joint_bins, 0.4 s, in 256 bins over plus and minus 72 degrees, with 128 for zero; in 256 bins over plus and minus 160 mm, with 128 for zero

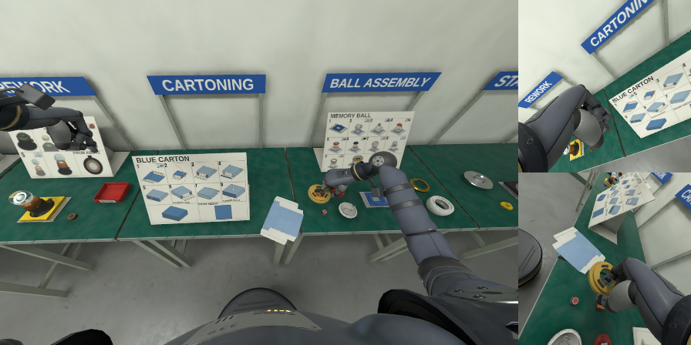R joints 13 39 -2 93 74 -88 -63, 473 -324 125, 0 0 -100, 34 94 0, 7, tips 15 32 124, 16 63 125, 7 45 63, -10 43 56, -22 42 51. L joints 47 66 -14 117 68 -98 31, 484 370 424, 0 0 -100, -100 0 0, 0, tips 21 -44 80, 17 -48 125, 6 -43 75, -10 -40 66, -22 -39 60. Torso joints 805. Base. Head -6 50. Camera 125 -9 712, 64 -7 -77, -10 -99 0

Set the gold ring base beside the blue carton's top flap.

128 128 128 128 128 128 129 0 129 127 128 128 128 128 128 128 128 128 128 128 128 128 128 127 129 129 128 128 128 128 0 128 128 128 128 128 128 128 128 128 128 128 128 128 128 128 128 112 129 121 128 128
